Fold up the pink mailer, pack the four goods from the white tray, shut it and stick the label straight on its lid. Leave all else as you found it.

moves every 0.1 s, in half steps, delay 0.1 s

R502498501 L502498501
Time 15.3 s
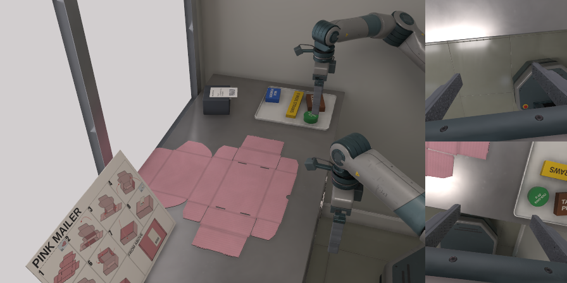C538 R584725586500600500528500596128e658673625 L571732442500600500527500596128e623679377

R502496501 L502496501
R502490501e497496498 L502490501e496492502
R503482499e497486498 L502482501e496484502
R504472500e497476498 L504470500e496472502
R504464500e497466498 L504462500e496464502
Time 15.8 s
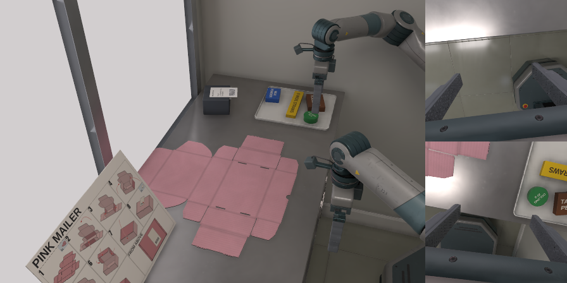C538 R584723586500600500528500596128e658671625 L571730442500600500527500596128e623677377

R503454502e497458498 L504452500e496454502
R502444501e497450498 L502444501e495448504
R502436501e496444495 L502436501e497442505
R502430501e496442495 L502430501e496440507
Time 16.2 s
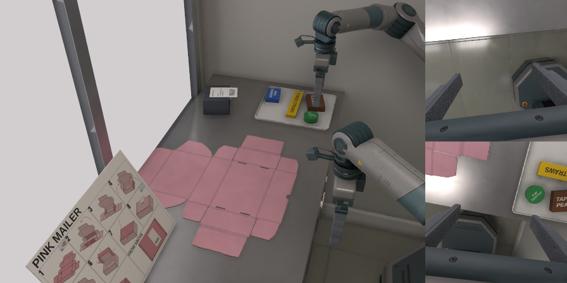C538 R584714586500600500528500596128e658663625 L571721442500600500527500596128e623669377

R502432501e496442495 L502432501e497440505
R503438502e497444498 L503436502e497442505
R503442502e497446498 L503442502e497444505
R503444502e497448498 L503442502e497446505
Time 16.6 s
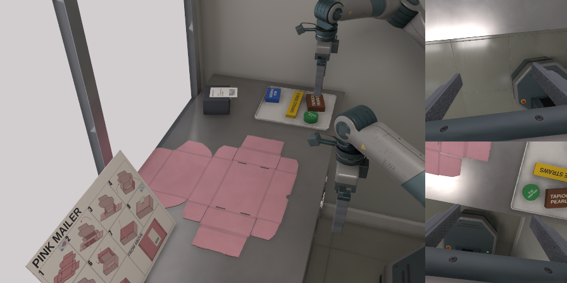C538 R584705586500600500528500596128e658655624 L571712442500600500527500596128e623662377

R502446501e497450498 L502444501e495446504
R503444499e495450497 L502442501e496446502
R503446499e494450499 L502446501e496446502
R503442499e497448498 L502444501e496444502
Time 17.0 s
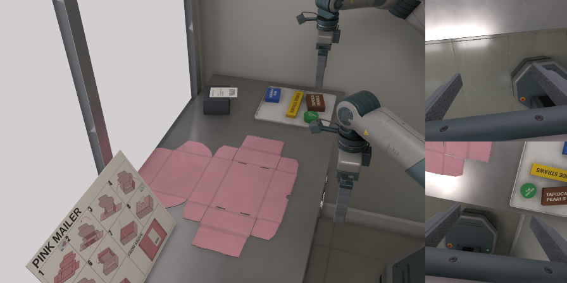C538 R584696586500600500528500596128e658646624 L571703443500600500527500596128e623653377

R503444502e497448498 L503444499e496444502
R503442502e497446498 L504440500e497444505
R503444502e497448498 L504442500e495446504
R502444501e495448497 L503442502e495446504
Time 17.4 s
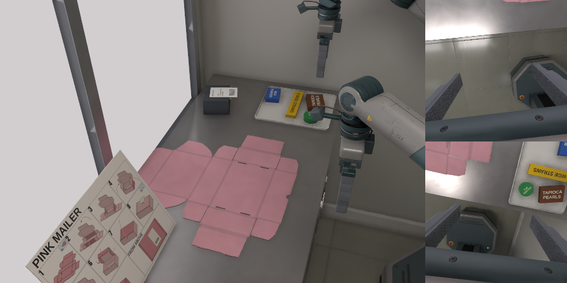C538 R584687586500600500528500596128e658637624 L571694442500600500527500596128e623644377

R502446501e494448499 L502446501e495446504
R502444501e495446497 L502444501e495444504
R504440500e497446498 L502440501e497442505
R504442500e497448498 L503440502e497444505
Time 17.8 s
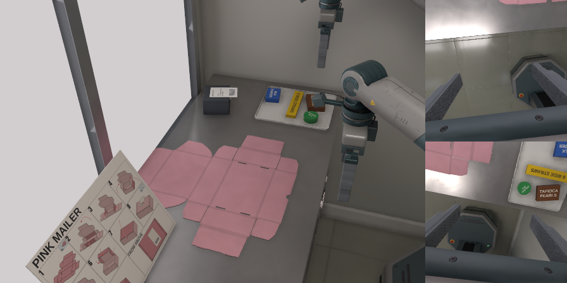C538 R584678586500600500528500596128e658628624 L571685442500600500527500596128e623635377

R504444500e497450498 L503442502e495446504
R503444502e495450497 L503444502e495446504
R502446501e495450497 L502446501e495448504
R502446501e495450497 L502446501e495446504
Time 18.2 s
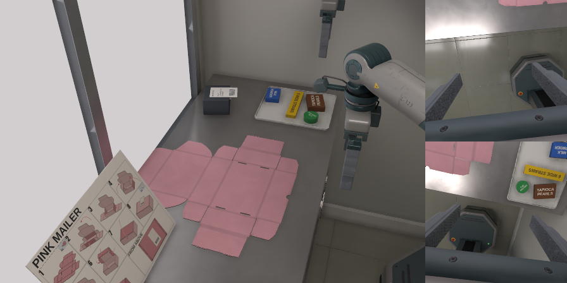C538 R584669586500600500528500596128e659619624 L571676443500600500527500596128e623626377

R502446501e495448497 L503444499e496446502
R503442502e495446497 L504442500e496444502
R503442502e497446498 L504440500e495444504
R504442500e497446498 L503442502e495444504
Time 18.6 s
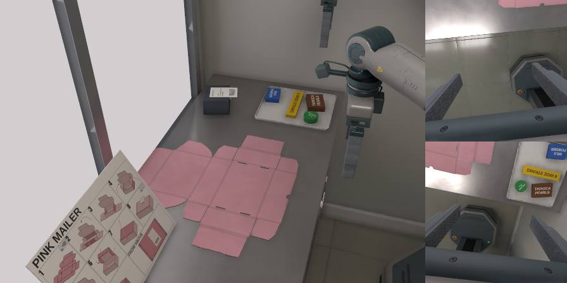C538 R584660586500600500528500596128e658610624 L571667442500600500527500596128e623617377

R504442500e495448497 L503442502e495444504
R503444502e495448497 L503444502e495444504
R503444502e495448497 L503442502e495444504
R503446502e495448497 L502444501e495444504
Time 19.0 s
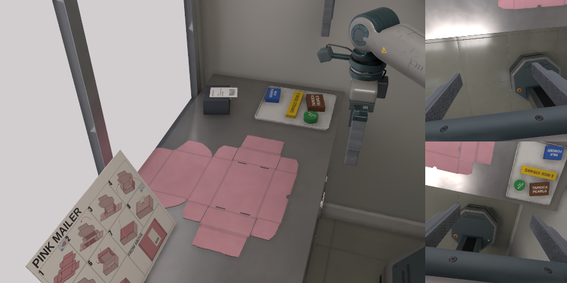C538 R584651586500600500528500596128e659601624 L571658442500600500527500596128e623608377

R502450501e496450500 L502450501e495446504
R502458501e495456501 L502458501e495452501
R503470502e496468500 L504468500e496464502
R504480500e496482500 L504480500e496478502
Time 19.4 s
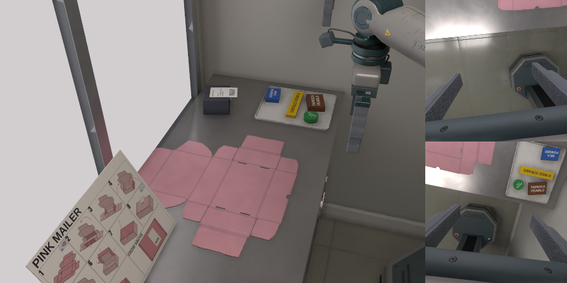C538 R584643586500600500528500596128e658592625 L571650442500600500527500596128e623599377

hold
hold
hold
hold
B502501500
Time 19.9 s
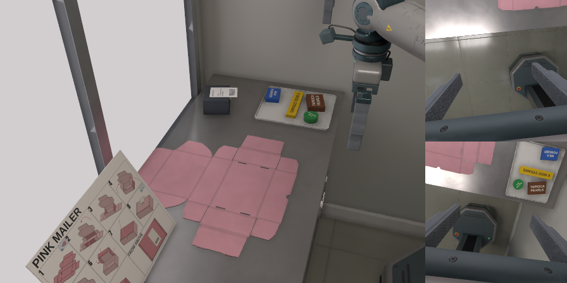C538 R584642586500600500528500596128e658590625 L571649442500600500527500596128e624596377

B508505498
B517512496
B527519494
B537525492
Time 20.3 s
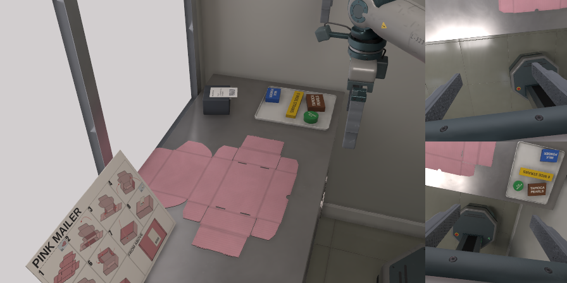C538 R579641585500600500529500596128e652590623 L564648442500600500528500596128e615596376

B544529490
L497500498 B549532489
B550533489
B550533489
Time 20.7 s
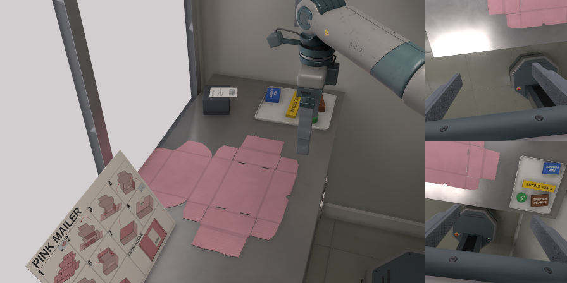C538 R560642582500600500531500595128e639590620 L541649440501600500531500595128e596596373

B547532489
B542529490
B535524492
B527518494
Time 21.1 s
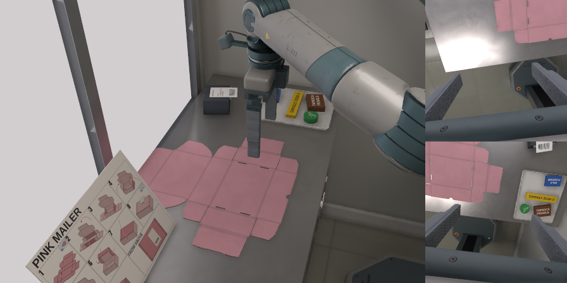C538 R541642580500600500534500594128e620590615 L518649438501600500534500594128e569596370

B517511496
hold
hold
hold
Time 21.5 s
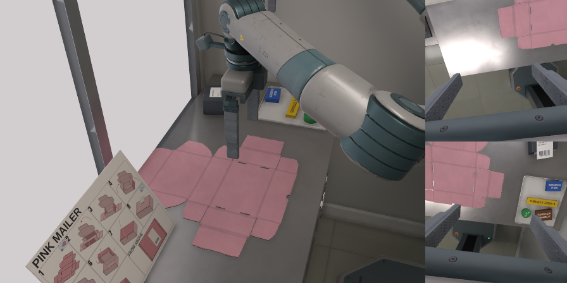C538 R535642580501600500535500594128e613590614 L511649438501600500535500594128e559596369

hold
R494502499
hold
hold
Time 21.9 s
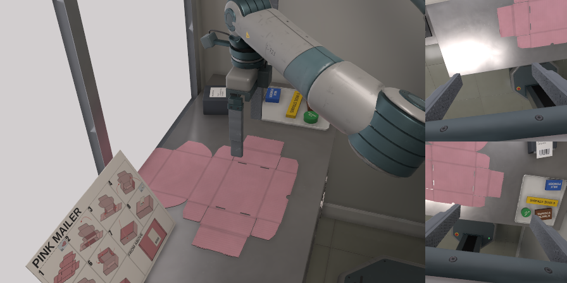C538 R536642580500600500535500594128e613590614 L512649438500600500535500594128e559596369

hold
hold
hold
hold
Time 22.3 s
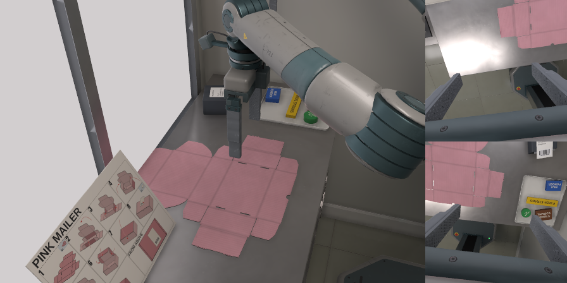C538 R536642580500600500535500594128e613590614 L512649438500600500535500594128e559596369

hold
hold
hold
R506500497497500501500
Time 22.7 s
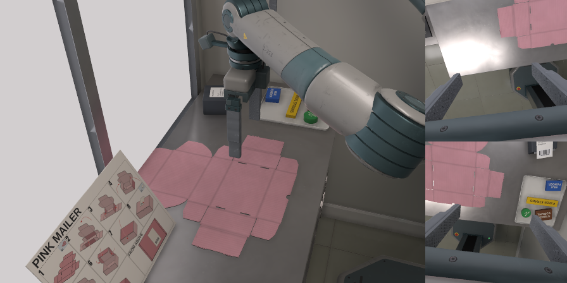C538 R535642580500600500535500594128e613590614 L511649438500600500535500594128e559596369

R508504491494500499500
R508508482489502498500
R509514473486504496500
R510518462481504496500
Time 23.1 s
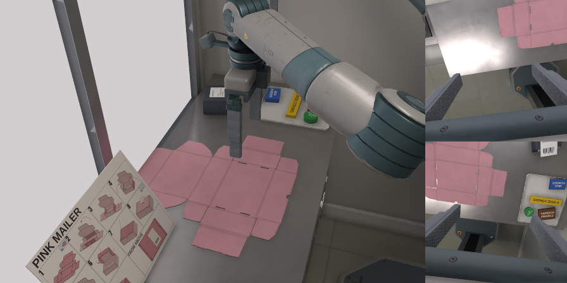C538 R536643578501600496535503594128e613591614 L512649438500600500535500594128e559596369

R514522452475504495500
R515522442472506493500e493528512
R518520434466508492500e493528512
R520518426462510490500e492532514
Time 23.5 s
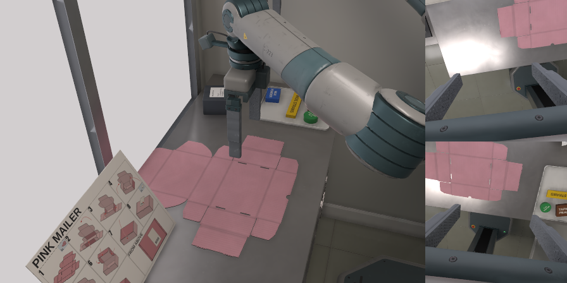C538 R538646570504599483538514591128e612594616 L511649438500600500535500594128e559596369

R522514418458510489500e493538517
R523506409452512486500e493542519
R523500405449514484500e493546519
R524488398446518482500e495546520
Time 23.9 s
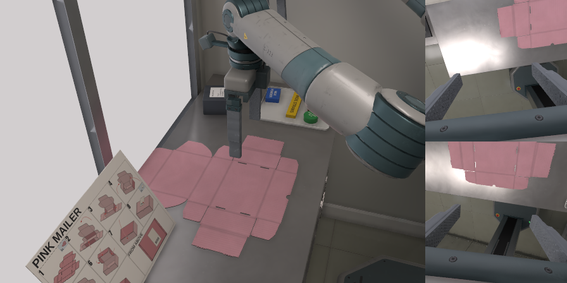C538 R541649556508591460545532583128e612599619 L511649438500600500535500594128e559596369

R524478398443520478500e497550521
R525466397441524475500e499550522
R523454400436526470500e498558524
R519440407435528465500e500556523
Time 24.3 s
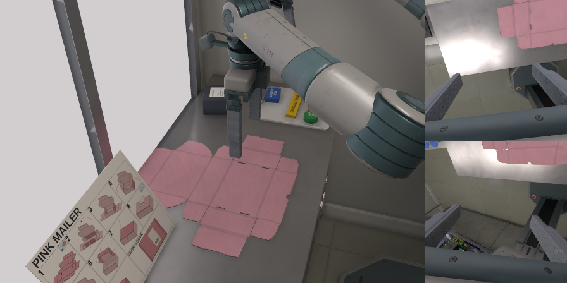C538 R544646539512573433559549564128e612606622 L511649438500600500535500594128e559596369

R514428416434530459500e502560524
R507418428432530454500e505560524
R499410442431532448500e507564525
R492406458430532441500e508570526
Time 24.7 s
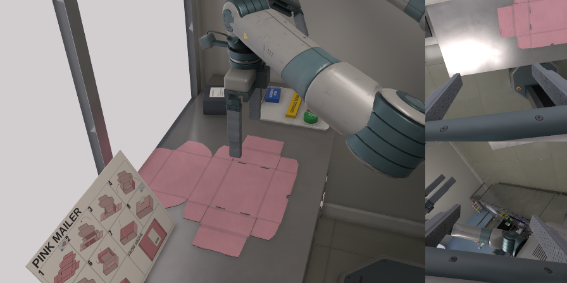C538 R546633524511536407582550529128e613617628 L511649438500600500535500594128e559596369

R480402475430534434500e511568525
R469406494431534428500e515568525
R457414510431532423500e516568523
R444426528431530416500e517570522
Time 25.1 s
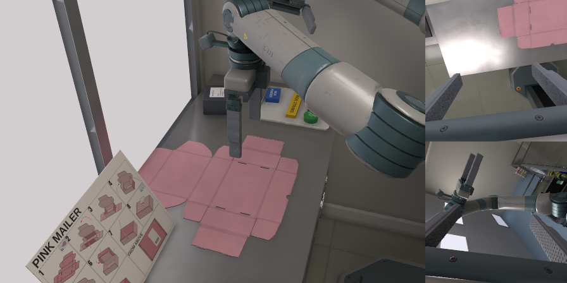C538 R542619521500501400597524501128e615624631 L511649438500600500535500594128e559596369

R430446538431530407500
R410476543435530397500
R396512536441530391500
R391552524449526389500
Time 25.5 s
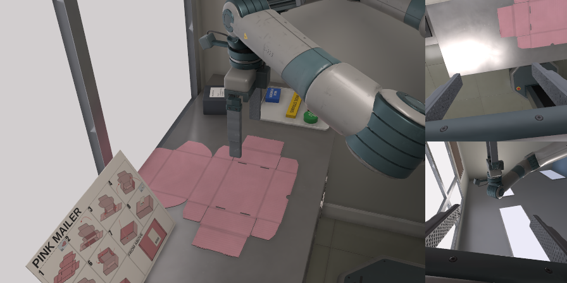C538 R530611527475470408594469485128e618635634 L511649438500600500535500594128e559596369

R397586507457524392500
R406614491466522395500
R418632478473520399500
R434646466478518402500
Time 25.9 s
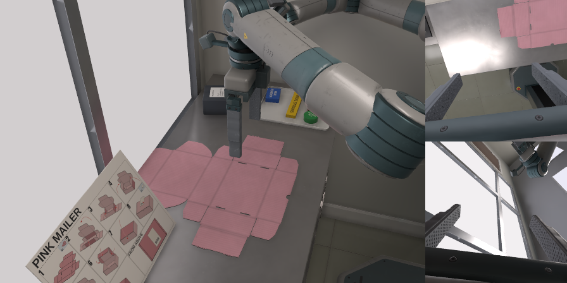C538 R512625528445474421555418488128e617646634 L511649438500600500535500594128e559596369

R448654458483518407500e464566467
R464658454485518410500e465564465
R478660455489520415500e464558463
R496660456491520416500e463552460
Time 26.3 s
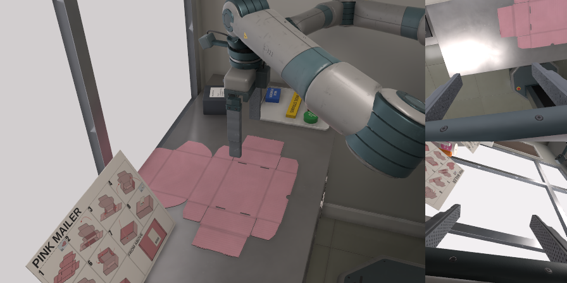C538 R503653520430504429499400496128e610659628 L511649438500600500535500594128e559596369

R510658459494520418500e466554459
R525654461495520421500e469554459
R537650464499522423500e470554457
R551644467499522426500e471550455
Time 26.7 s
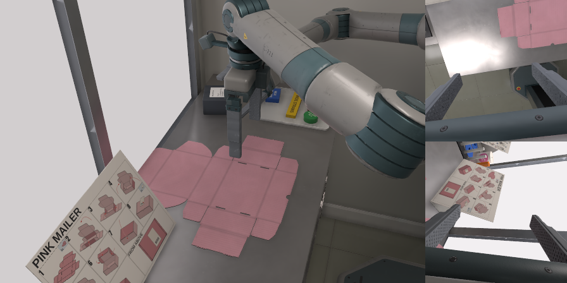C538 R504676514430530435459409502128e607666623 L511649438500600500535500594128e559596369

R560636472502522429500e474548457
R570626476502522432500e478550457
R576616481505522436500e480548458
R581606484507522440500e481548457
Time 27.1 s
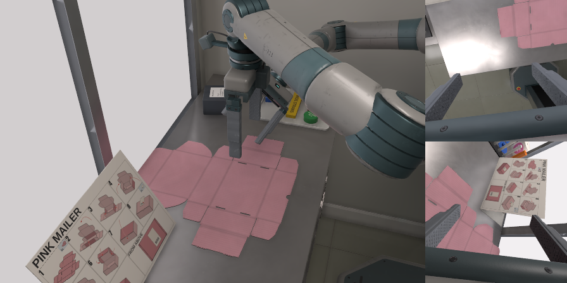C538 R513698509440557444427432509128e603674617 L511649438500600500535500594128e559596369

R585598489510522443500e483546458
R587586493511522446500e486546457
R588576496511520449500e487542458
R586566499513518454500e490540462
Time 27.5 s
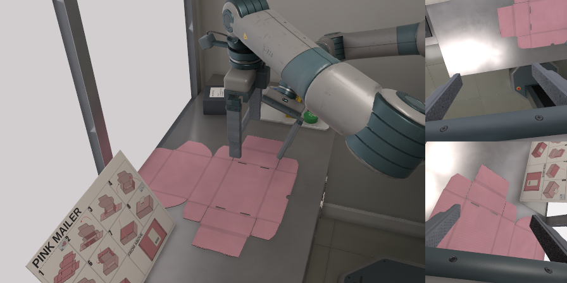C538 R527715507455576454411458517128e600682610 L511649438500600500535500594128e559596369

R584558503513518457500e490538462
R580550505515516462500e492536463
R577542508516516465500e492532465
R571536509515514470500e494530466
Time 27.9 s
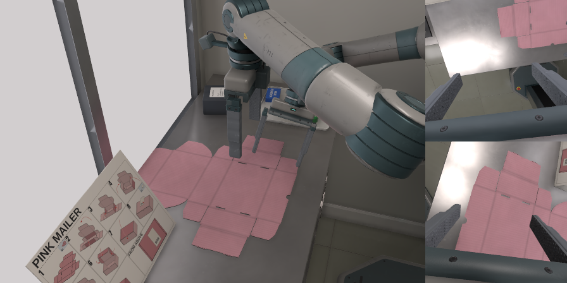C538 R540724508471588463405478524128e599689604 L511649438500600500535500594128e559596369

R566530510514512471500e495528469
R561524510512510475500e495524472
R554520511513510478500e498522476
R548514509511508481500e497518477
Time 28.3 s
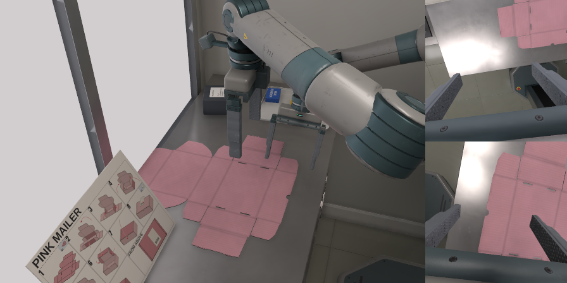C538 R550730509483594472405491529128e599694599 L511649438500600500535500594128e559596369

R541510510511508485500e498516480
R536508509510506487500e497514485
R530506508508506491500e500512488
R522504506505504491500e499508490
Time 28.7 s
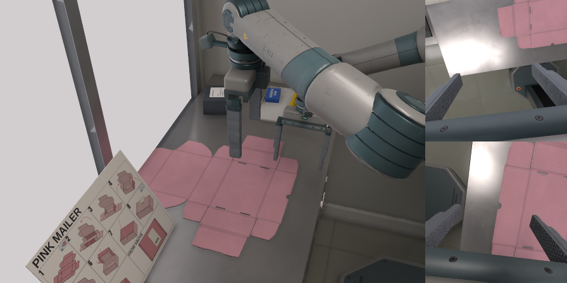C538 R557732511491597479406498534128e598697596 L511649438500600500535500594128e559596369

R516502505e500506493
hold
hold
hold
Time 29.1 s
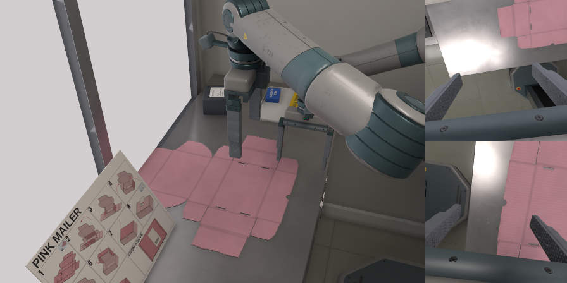C538 R559732511493598480406500535128e598698595 L511649438500600500535500594128e559596369

hold
hold
hold
R503498502
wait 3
R504510500502500501460e501496503 L500544535501500503492
R504522500502500501460e502494508 L498590568501500505500
R503532502500500500460e502488513 L496630595503500506500
R502536504500500500460e505494515 L493642604502500508500
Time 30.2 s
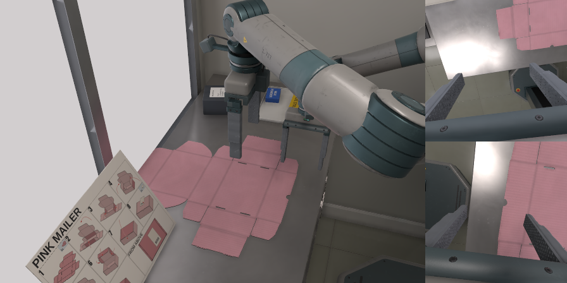C538 R559734511493598481406500535090e599698595 L511654442499600500535500594120e557597371

R502536504500500500460 L493646607504500509500
R503536502500500500460 L494646605504500509500
R504536500500500500460 L497646605504500509500e436540583
R503536499 L496644606505500507500e436544590
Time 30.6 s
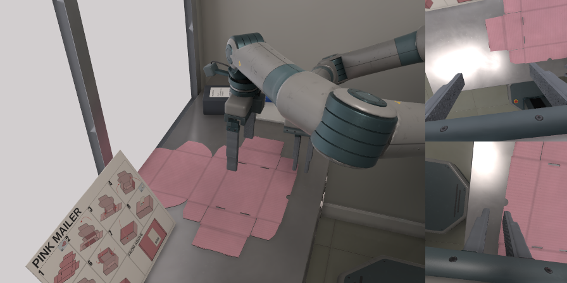C538 R559740511493598481406500535012e600698597 L509678459495600501534501594120e548602381

R503536499 L495646608505500507500e437548597
R503536502 L493646607506500510500e439558601
R502536501 L493646607506500510500e441566609
R503536502 L494646605506500510500e446574612
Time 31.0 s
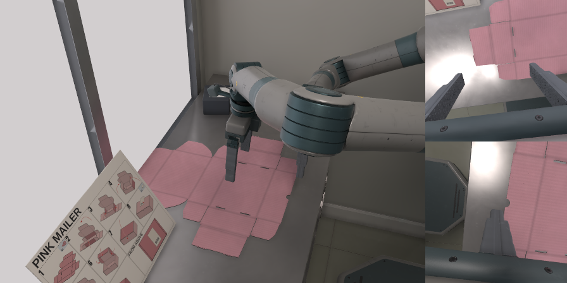C538 R559747511493598481406500535000e602701597 L508705478490599503534501594120e535611401

R503536502 L493646607504502509500e452578618
R503536502 L493646607504502509500
R503536499 L493644607504502509500
R502532501 L493644607504500509500e475600622
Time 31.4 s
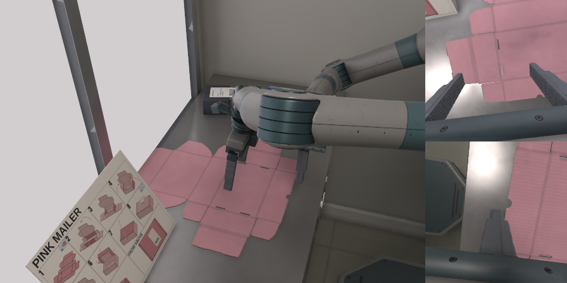C538 R559752511493598481406500535000e604703597 L507726493487599504534501594120e529621415

R503524499 L494646605506500510500e484606623
L493638600506500510500
L497600572
L499552541
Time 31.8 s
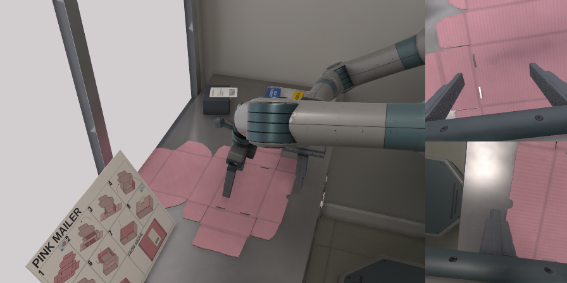C538 R559757511493598481406500534000e606706597 L505750510482598506535500594120e526637435

L498516515
hold
hold
hold
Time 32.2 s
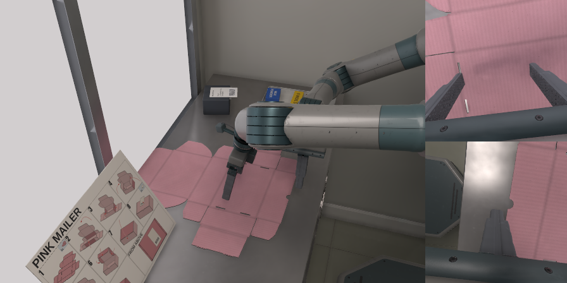C538 R559757511493598481406500535000e606706597 L505757515481598507535500594120e526643440

hold
hold
L503496499
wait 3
R500506500 L504514498
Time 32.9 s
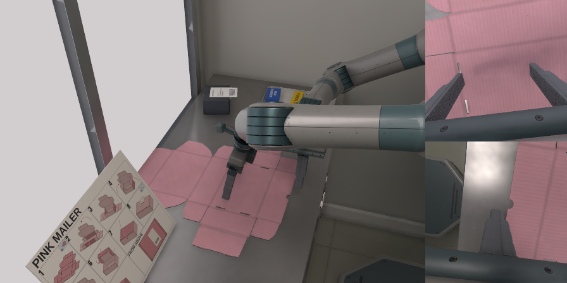C538 R559757511493598481406500535000e606706597 L505757515480598507535500594120e526643440

R500514500 L504530498
R500520500 L506544497e501548505
R500522500 L506544497e502556497
R501522498 L510536494e502550492
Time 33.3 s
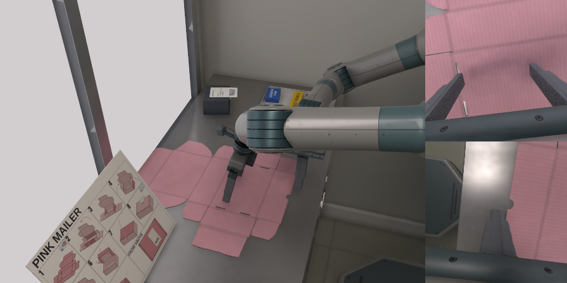C538 R559759511493598481406500535000e606706596 L505761515480598507535500594120e526646440

R501522498 L513530494
L515524495
L515524495
L516524496
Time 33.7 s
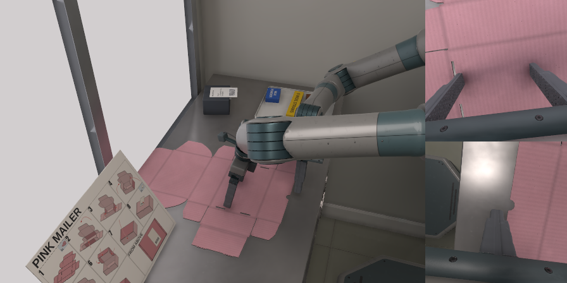C538 R559762511493598481406500534000e607708596 L506765514480598507535500594120e526651439

hold
hold
hold
hold
hold
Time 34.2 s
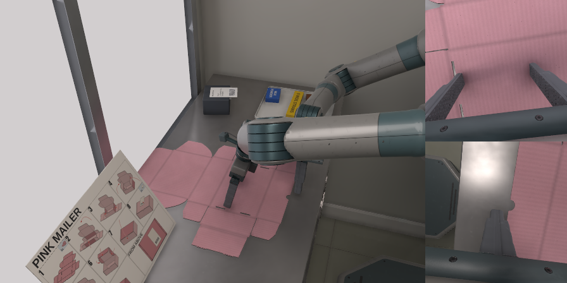C538 R559763511493598481406500535000e607708596 L506765514478597508535500594120e526652439

R500498500
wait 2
R498506499
R498514499
R500520500
R500518500
R492512502
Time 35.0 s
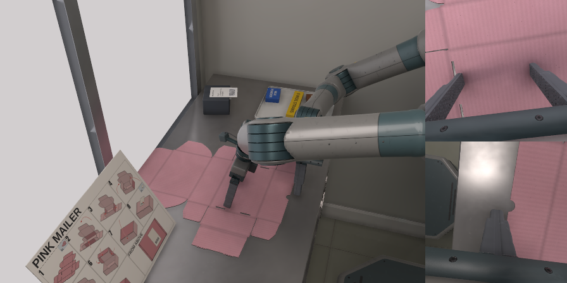C538 R559765511493598481406500535000e608708596 L506765514478597508535500594120e526652439

R484504507
R480502507 L515524495
R479500509
hold
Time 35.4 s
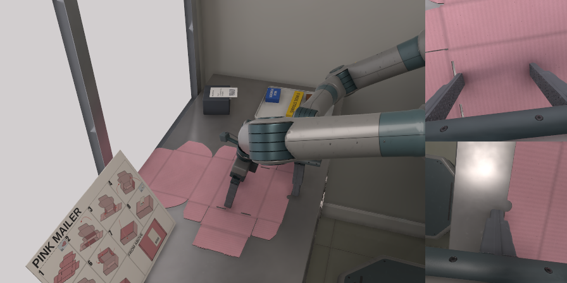C538 R557766512493598481406500534000e607708595 L507765514478597508535500594120e526652439

R491496504
hold
hold
R491496504
R488496505501500503500
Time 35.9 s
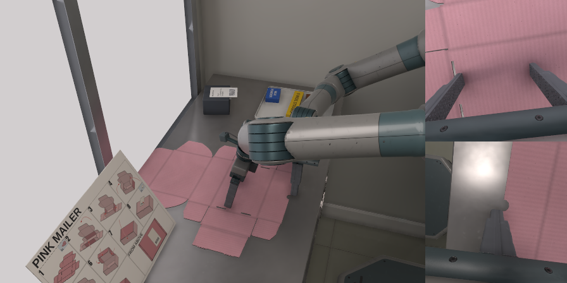C538 R556766512494598480406501534000e607708595 L507765514479597508535500594120e526652439

R488494505502500508500
R488492505505500515500
R485486505508500523500
R483482506511500529500
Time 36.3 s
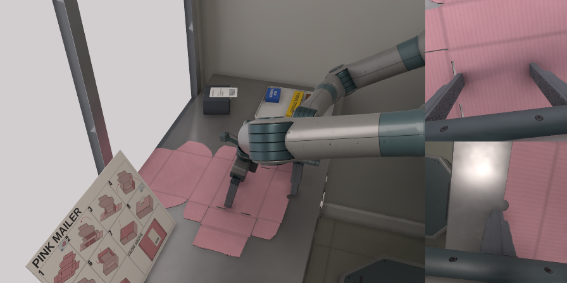C538 R556765512491598482406498534000e607708596 L507765514479597508535500594120e526652439

R481478505512500535500
R480476507514500540500
R476470509514500543500
R470464515515500546500
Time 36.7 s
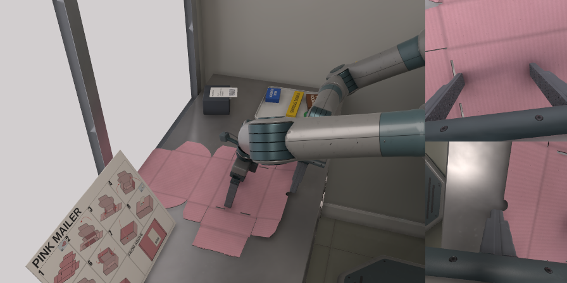C538 R555762513474596488408479533000e608708596 L507765514479597508535500594120e526652439

R465458524514500540500
R463456532510500531500
R459458543
R454462552
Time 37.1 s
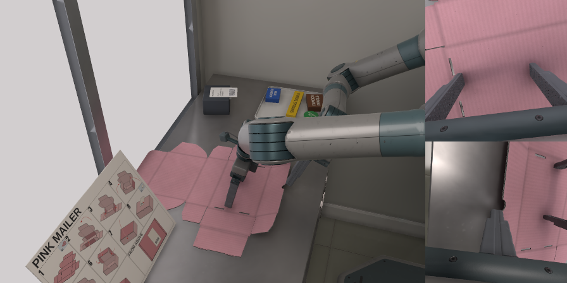C538 R551756516456589494414459531000e610708598 L507765514479597508534500594120e526652439

R443470562502502501500
R441478561499500495500
R434488559495500488500
R431502555494500483500
